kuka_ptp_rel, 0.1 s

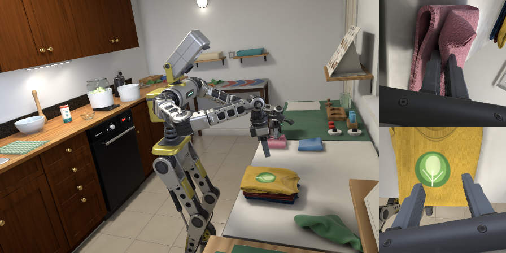R joints 82 51 -73 77 81 -92 10, 547 -333 1002, 13 3 -99, 24 -97 0, 50. L joints 49 31 -41 38 106 -87 -13, 530 226 832, -2 -83 -56, -1 -56 83, 7. Torso joints 432. Base. Camera 702 -1428 1501, -38 87 -31, 93 35 -14

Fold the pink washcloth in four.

L: PTP_REL {A1 -0.06, A2 0.07, A3 0.02, A4 0.44, A5 -0.04, A6 0.10, A7 0.36}
L: GRIP(22.3)
